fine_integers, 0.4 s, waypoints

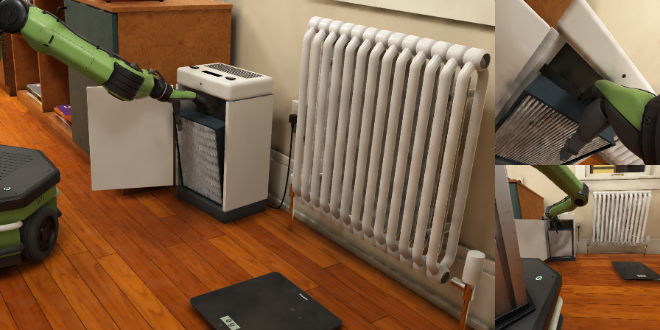R 443 -578 346, 17 -36 -92, 66 -65 38, 96, tips 15 -10 124, 21 104 125, 4 105 125, -13 105 121. Camera -1473 -1129 940, 92 17 -35, 20 -98 4
44342,-57816,34644,25321,10277,277,9600,1455,-1048,12353,2092,10426,12471,430,10490,12487,-1273,10508,12133

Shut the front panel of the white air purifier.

41833,-55170,36302,25064,10273,-1040,9600,1462,-1047,12357,2161,10433,12456,434,10479,12487,-1268,10515,12131
